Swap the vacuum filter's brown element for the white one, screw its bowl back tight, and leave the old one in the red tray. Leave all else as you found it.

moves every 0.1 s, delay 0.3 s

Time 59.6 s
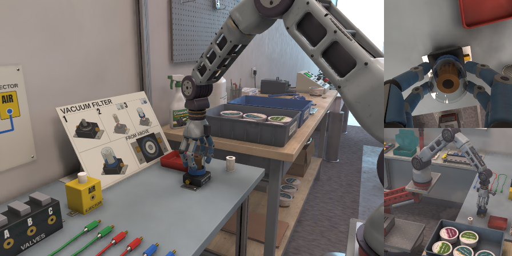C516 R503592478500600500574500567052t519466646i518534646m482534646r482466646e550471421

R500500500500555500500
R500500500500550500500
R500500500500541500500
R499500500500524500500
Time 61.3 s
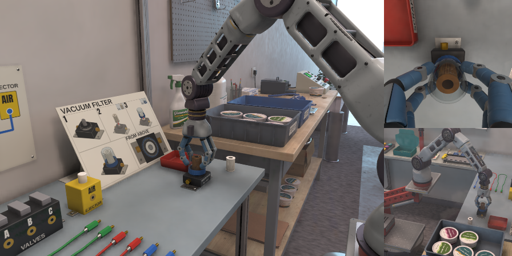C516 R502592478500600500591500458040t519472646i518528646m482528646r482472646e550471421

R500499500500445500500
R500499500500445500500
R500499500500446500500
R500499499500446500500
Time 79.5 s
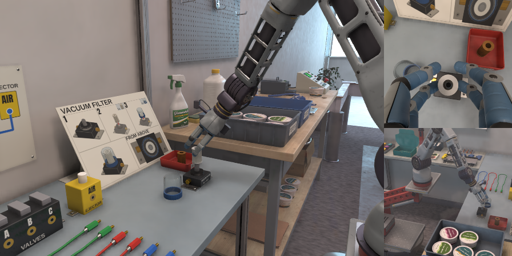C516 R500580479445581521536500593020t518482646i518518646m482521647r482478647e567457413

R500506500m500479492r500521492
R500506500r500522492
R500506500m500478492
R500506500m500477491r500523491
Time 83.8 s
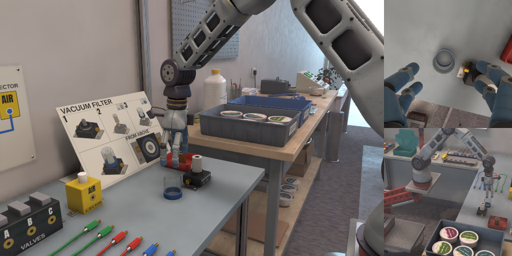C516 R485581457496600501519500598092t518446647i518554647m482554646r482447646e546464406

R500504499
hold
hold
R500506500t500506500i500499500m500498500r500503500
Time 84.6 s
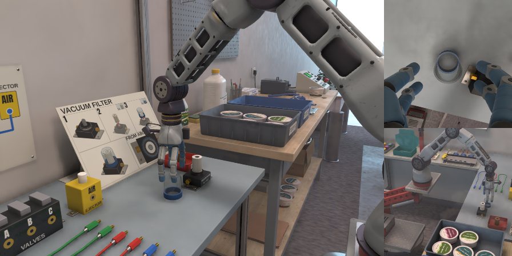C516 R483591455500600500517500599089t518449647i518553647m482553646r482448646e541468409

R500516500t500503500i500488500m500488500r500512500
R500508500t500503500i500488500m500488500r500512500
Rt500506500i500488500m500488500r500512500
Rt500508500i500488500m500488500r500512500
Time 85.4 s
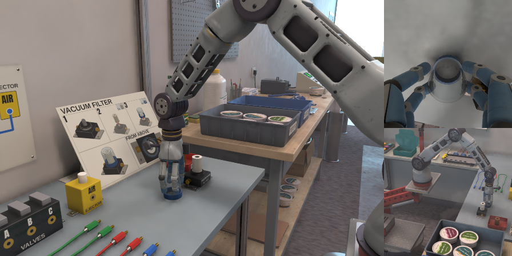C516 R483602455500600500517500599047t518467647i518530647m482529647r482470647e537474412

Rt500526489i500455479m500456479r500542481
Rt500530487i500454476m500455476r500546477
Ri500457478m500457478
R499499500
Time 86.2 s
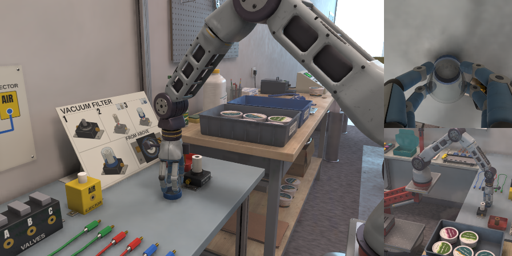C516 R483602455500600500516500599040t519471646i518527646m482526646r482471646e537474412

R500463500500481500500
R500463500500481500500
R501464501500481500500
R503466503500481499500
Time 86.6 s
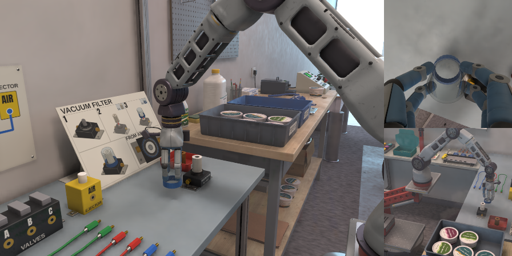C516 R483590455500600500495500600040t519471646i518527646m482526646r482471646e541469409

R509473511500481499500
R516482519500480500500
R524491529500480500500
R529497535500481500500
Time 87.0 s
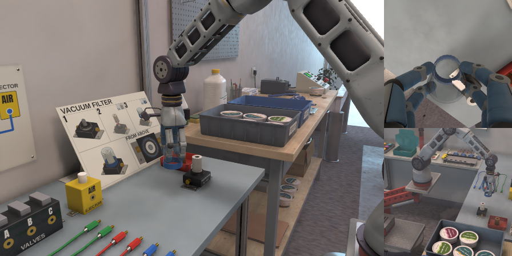C516 R484575456500600500468500595040t519471646i518527646m482526646r482471646e546463405

R531501538500482500500
R530502535500483499500
R521508524500487499500
R511512513500493500500
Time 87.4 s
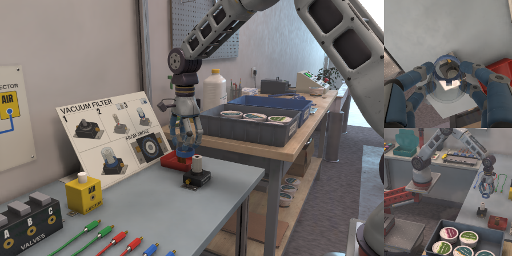C516 R495572469499600500442500582040t519471646i518527646m482526646r482471646e551462409

R504509505501497500500
hold
hold
R500500500
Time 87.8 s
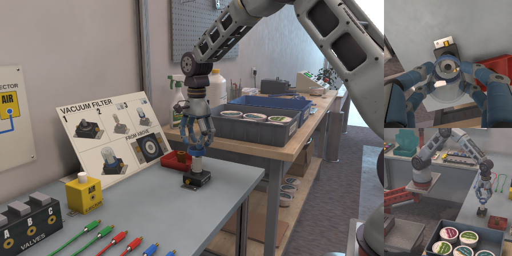C516 R502576478500600499430500571040t519471646i518527646m482526646r482471646e554464415

R500502500
R500508500
R501517500
R501525500
R500529500i501457478m501458478r501545477
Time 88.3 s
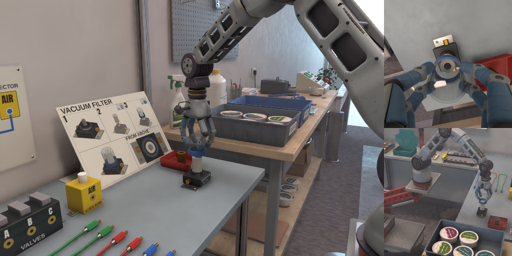C516 R502576478500600500430500571040t519471646i518527646m482526646r482471646e554465415

R500525500i501457478m501458478r501545477
R500518500i501457478m501458478r501545477
R500511500i501457478m501458478r501545477
R500508500i501457478m501458478r501545477
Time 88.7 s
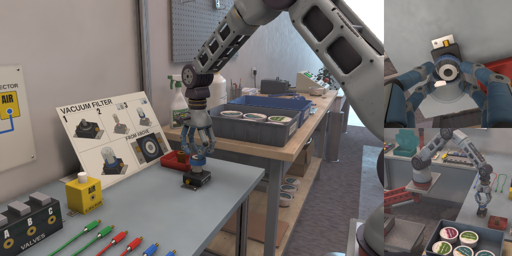C516 R503586478500600500430500571040t519471646i518527646m482526646r482472646e552468418

R500506500i501457478m501458478r501545477
R500506500i501457478m501458478r501545477
Ri502457478m502458478r501545477
Ri502457479m502457479r502544478
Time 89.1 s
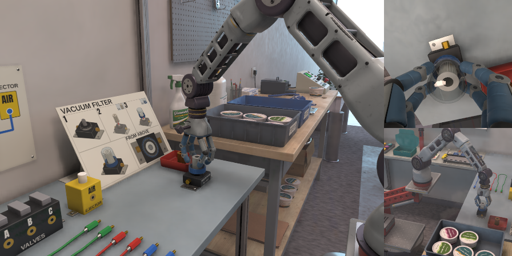C516 R503592478500600500430500571040t519471646i518527646m482526646r482472646e550470420

Ri502457479m502457479r502544478
Ri502457479m502457479r502544478
R501503500500501500500i502457478m502457478r502544477
R501503500500507500500i502457478m502457478r502544477
R501503500500517500500i502457478m502457478r502544477
R501503500500532500500i502457478m502457478r502544478
R501503499500544500500i502457478m502457478r502544478
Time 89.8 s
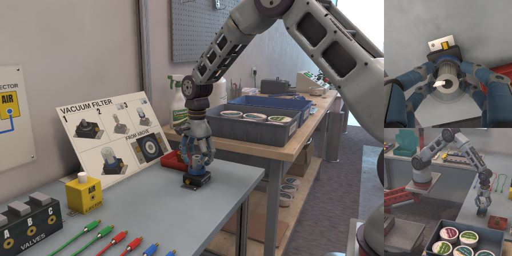C516 R502592478500600500430500571040t519472646i518527646m482526646r482472646e550471421

R501503499500550500500i502457478m502457478r502544478
R501503499500551501500i502457478m502457478r502544478
R501503499500552501500i502457478m502457478r502544478
R501503499500552500500i502457478m502457478r502544478
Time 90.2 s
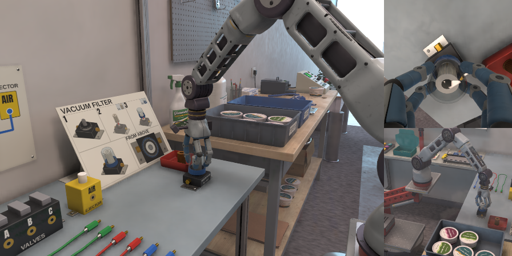C516 R503592478500600500465500594040t519472646i518527646m482526646r482472646e550471421

R501503499499552500500i502457478m502457478r502544478
R500503499499552500500i502457478m502457478r502544478
R500503499500552500500i502457478m502457478r502544478
R500503499500551500500i502457478m502457478r502544478
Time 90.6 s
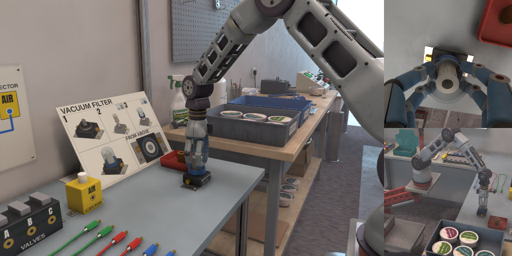C516 R503592478500600500538500592040t519472646i518527646m482526646r482472646e550471421

R500503499500551500500i502457478m502457478r502544478
R500503500500552500500i503457478m503457478r503544478
R500503500500552500500i503457478m503458478r503544478
R500503500500551500500i503457478m503457478r503544478
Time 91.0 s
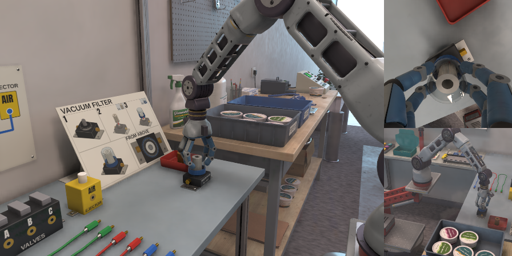C516 R503593478500600500591500542040t519472646i518527646m482526646r482472646e550471421

R500503500500546500500i503457478m503457478r503544478
R500503500500538500500i503457478m503458478r503544478
R500503500500523500500i503457478m503458478r503544478
Ri503457478m503457478r503544478
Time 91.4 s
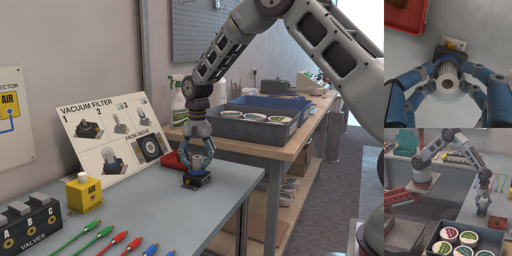C516 R503593478500600500595500469040t519472646i518527646m482526646r482472646e550471421

Ri503457478m503457478r503544478
Ri503457478m503458478r503544478
R500500500t498529488i503457478m503458478r503544478
Ri503457478m503458478r503544478
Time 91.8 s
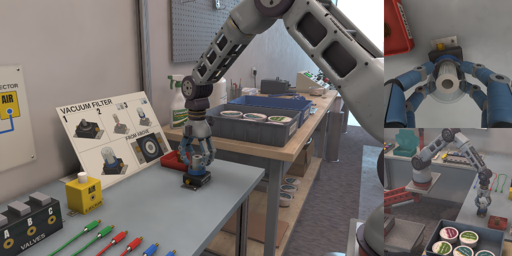C516 R502593478500600500578500438040t519472646i518527646m482526646r482472646e550471421

Ri503457478m503457478r503544478
Ri503457478m503457478r503544478
R500500500i503457478m503457478r503544478
Ri503457478m503457478r503544478
Ri503457478m503457478r503544478
Ri503457478m503457478r503544478
Rt499527489i503458480m503459480r503542480
R500501500t499514496i502478493m502479493r502522493
R500503500t499500500i500499500m500499500r500501500
Rt500499500i500501500m500501500r500500501
Rr500500501
Rt500499500r500501500
Ri500501500m500501500r500500499
R500502500500493500500t500496500i500503500m500503500r500497499
R500502500500481500500i500503500m500503500
R500500500500467500500r500497500
R500499500500454500500t500500501i500502500m500504500
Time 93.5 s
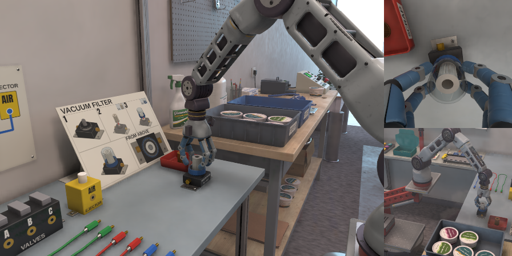C516 R502593478500600500578500438046t519468646i518530646m482529646r482469647e550471421

R500498501500446500500i500502500
R500499501500444500500
R500499500500444500500
R500499500500444500500
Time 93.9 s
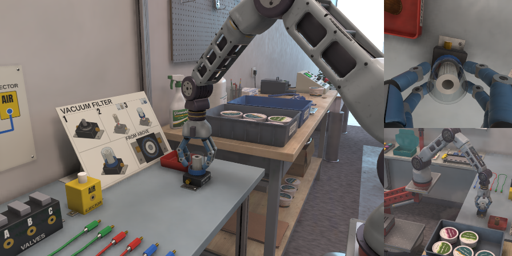C516 R502593478500600500598500478052t519465646i518533646m482532646r482466646e550471421

R500499500500444500500
R500499500500444500500
R500499500500444500500
R500500500500444500500
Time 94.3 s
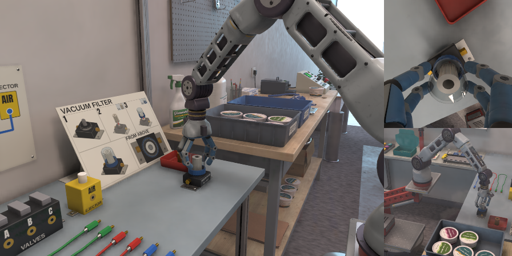C516 R502593478500600500582500557052t519466647i518534646m482534646r482466646e550471421

R500500500500444500500
R500500500500444500500
R500500500500444500500
R500500500500444500500
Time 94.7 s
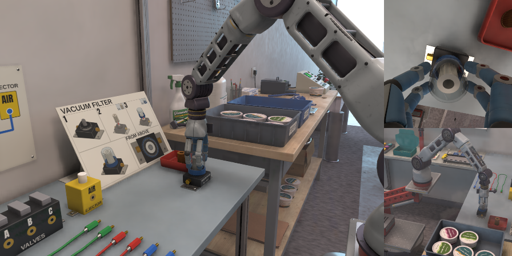C516 R502592478500600500515500599052t519466647i518534646m482534646r482466646e550471421

R500500500500444500500
R500500500500444500500
R500500500500444500500
R500500500501444500500
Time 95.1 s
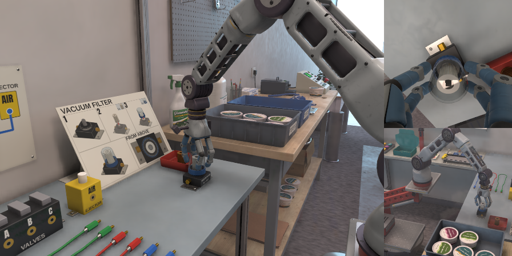C516 R502592478500600500437500578052t519466647i518534646m482534646r482466646e550471421

R500500500501444500500
R500500500500444500500
R500500500500444500500
R500500500500444500500
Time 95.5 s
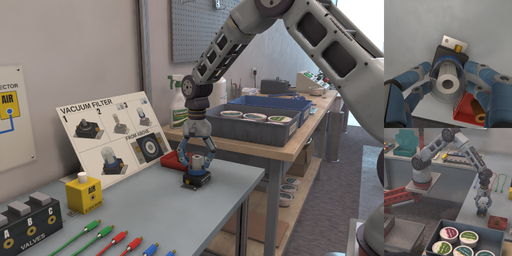C516 R502592478500600500400500507052t519466647i518534646m482534646r482466646e550471421

R500500500500444500500
R500500500500444500500
R500500500501444500500
R500500500501444500500
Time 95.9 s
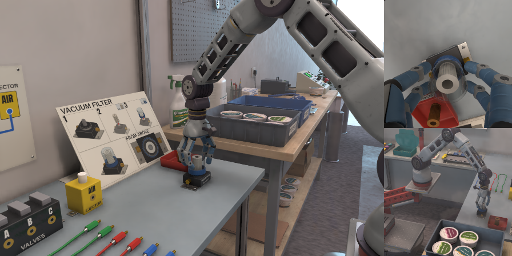C516 R502592478500600500427500432052t519466647i518534646m482534646r482466646e550471421

R500500500500448500500
R500500500500455500500
R500500500501469500500
R500500500501486500500
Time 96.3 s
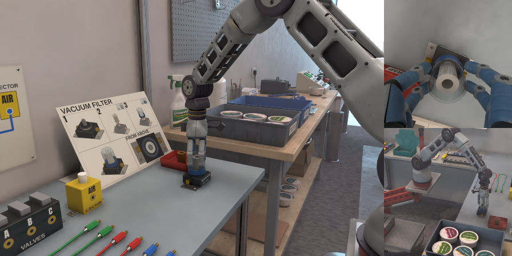C516 R502592478500600500500500400052t519466647i518534646m482534646r482466646e550471421

R500500500500496500500
hold
hold
hold
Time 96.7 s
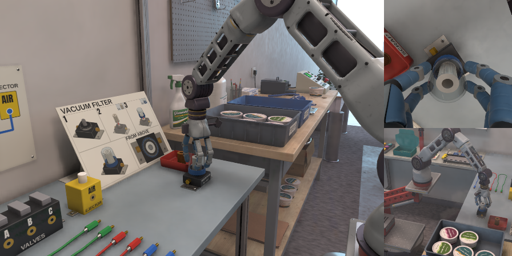C516 R502592478500600500545500411052t519466647i518534646m482534646r482466646e550471420

R500500500500501500500t499504500i500497501m500497501r500503501
Rt499508500i500493501m500493501r500507501
Rt500510500i500490500m500490500r500510500
R500500500500502500500t500505498i500493498m500493498r500507498
R500500499500512500500t500517494i500476492m500477492r500523492
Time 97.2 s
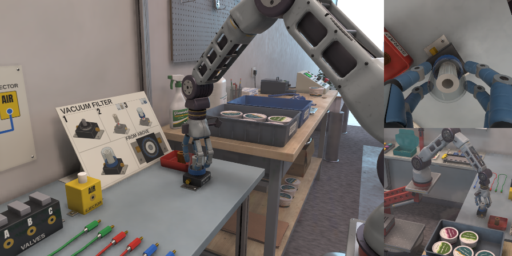C516 R502592478500600500545500411049t518468647i518533647m482533647r482467647e550471421

R500501499500524500500t500528488i500461482m500462483r500538483
R500500500500539500500t500532486i500458479m500459480r500543479
R500499500499550500500t500531487i500459480m500460481r500542480
R500499500499555500500
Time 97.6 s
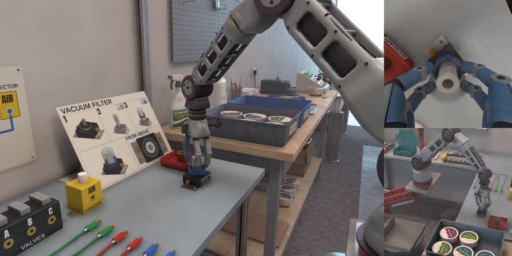C516 R502592478500600500534500406042t519471646i518529646m482528646r482471646e550471421

R501499500500556500500
R501499499500556500500
R500499499499557500500
R500499499499557500500
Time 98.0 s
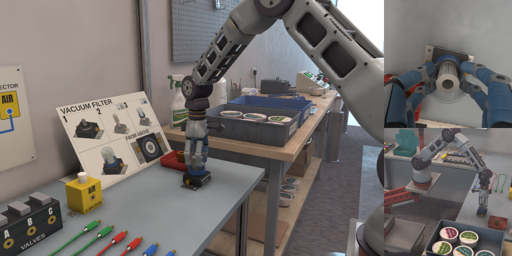C516 R502593478500600500464500407040t520472646i518528646m482527646r482472646e550471421

R501499499500556500500
R501499499500556500500
R500499499499556501500
R500499499499556501500
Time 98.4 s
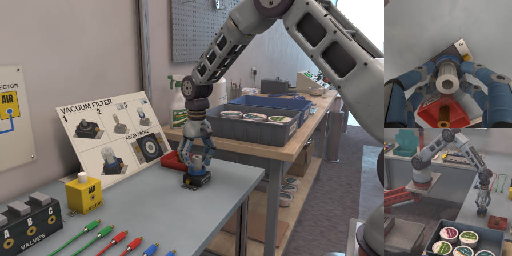C516 R502593478500600500407500464039t520473646i518528646m482527646r482472646e550471421

R500499499500556500500
R500499499500556500500
R500499499500556501500
R500499499500557501500
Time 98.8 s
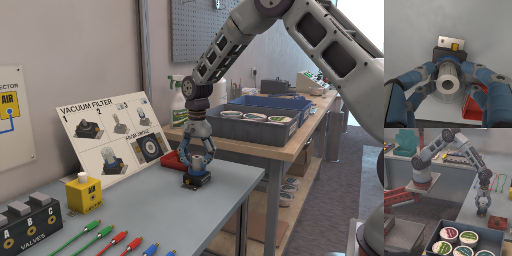C516 R502593478500600500410500543039t520473645i518528646m482528646r482473646e550471421

R500499499499557501500
R500499499499556501500
R500499499500556500500
R500499499500556500500
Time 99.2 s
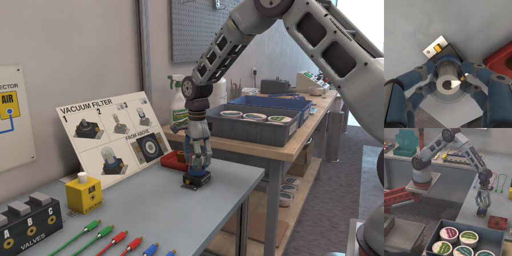C516 R503593478500600500471500596039t520473645i518528646m482528646r482473646e550471421

R500499499500556500500
R500499500500556500500t498529488i501458480m501460481r501540481
R500499500500556500500
R500499499500556501500i501459480m501460481r501540481
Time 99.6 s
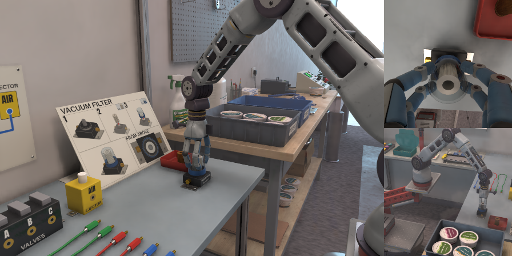C516 R503593478500600500550500586040t520473645i518528646m482527646r482473646e550471421

R500499499500556500500i501459480m501460481r501540481
R500499500500557500500i501459480m501460481r501540481
R500499500500555500500i501459480m501460481r501540481
R500499499500550500500i501459480m501460481r501540481
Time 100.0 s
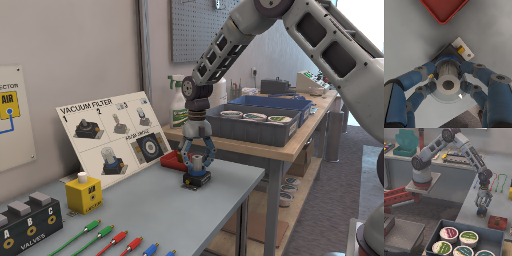C516 R502593478500600500598500522040t519472646i518528646m482527646r482473646e550471421

R500499499500541500500i501459480m501460481r501540481
R500499499500525500500i501459480m501460481r501540481
Ri501459480m501460481r501540481
Ri501459480m501460481r501540481
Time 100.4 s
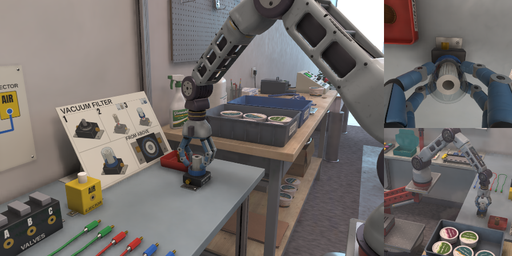C516 R502593478500600500586500449040t519472646i518528646m482527646r482472646e550471421

Ri501459480m501460481r501540481
Rt499523492i501468487m501468488r501532487
Rt500508498i500488497m500489497r500512497
Rt500499500i500500501m500500501r500500501
Ri500501500m500501500r500499500
R500499500
Rt500500499i500500499m500500499
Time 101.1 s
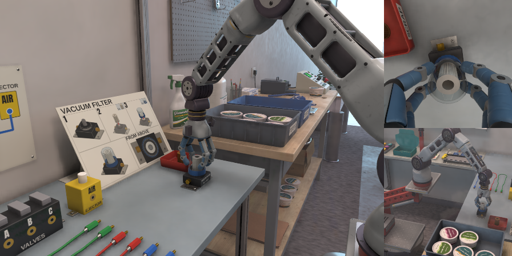C516 R502593478500600500577500437042t519471646i518529646m482528646r482471646e550471421

R500499500500498500500t500498500i500502500m500502500r500499500
R500499500500488500500t500497500i500503500m500503500r500498500
R500500500500475500500m500503500r500498500
R500500500500461500500
R500500500500450500500m500502500r500498500
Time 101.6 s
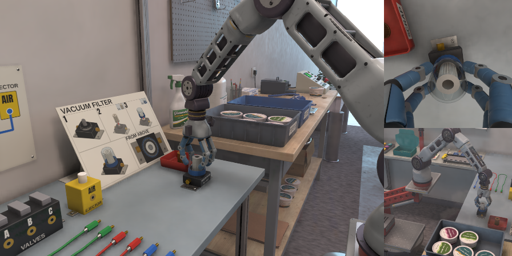C516 R502593478500600500578500438046t519469646i518531646m482530646r482469646e550471421

R500500500501445500500i500501500
R500500500501444500500t499499500
R500500500500444500500
R500500500500444500500t500499501
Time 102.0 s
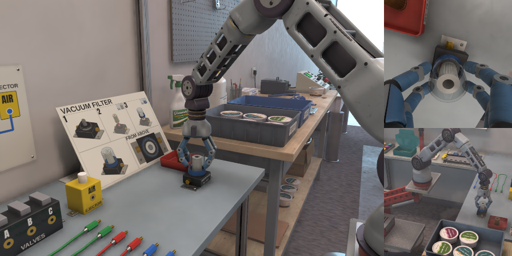C516 R502593478500600500599500485051t519467646i518533646m482533646r482467646e550471421

R500500500500444500500m500501501
R500500500500444500500
R500500500500444500500
R501500500500444500500
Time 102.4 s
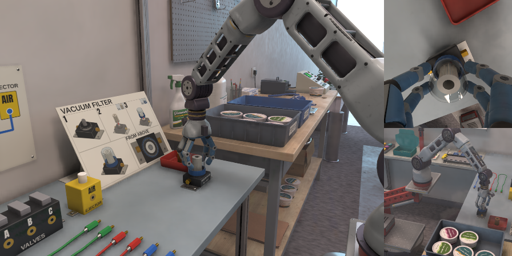C516 R502593478500600500578500563052t518466646i518534646m482534646r482466646e550471421

R500500500500444500500
R500500500500444500500
R500500500500444500500
R500500500500444500500
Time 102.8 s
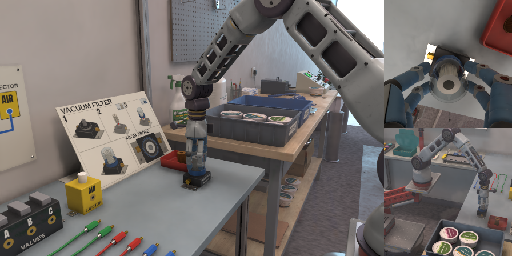C516 R502593478500600500507500600052t519466647i518534646m482535647r482466646e550471421

R500500500501444500500
R500500500501444500500
R500500500500444500500
R500500500500444500500
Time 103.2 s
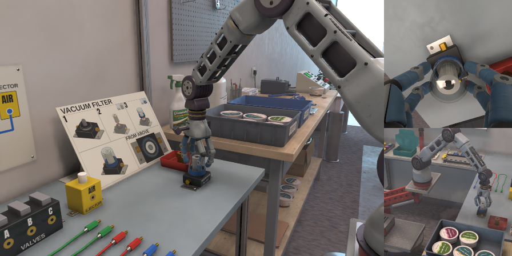C516 R502593478500600500432500573052t519466647i518534646m482535647r482466646e550471421

R500500500500444500500
R500500500500444500500
R500500500500444500500
R500500500501443500500
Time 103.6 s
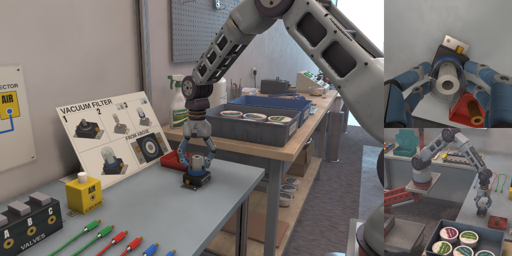C516 R502593478500600500400500500052t519466647i518534646m482535647r482466646e550471421

R500500500501443500500
R500500500501444500500
R500500500500444499500
R500500500500445499500
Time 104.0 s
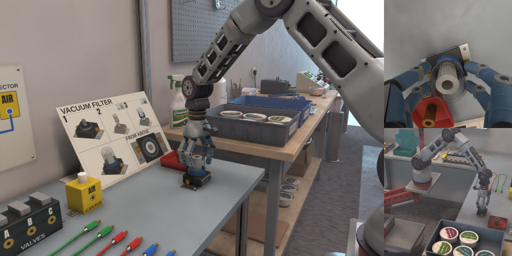C516 R502593478500600500433499426052t519466647i518534646m482535647r482466646e550471421

R500500500500451500500
R500500500500459500500
R500500500500475500500
hold
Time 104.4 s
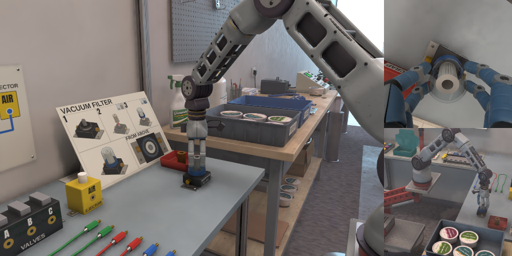C516 R502593478500600500508500400052t519466647i518534646m482535647r482466646e550471421

hold
hold
Rt500504500i500497501m500496500r500503501
Rt500507500i500493501m500493500r500507501
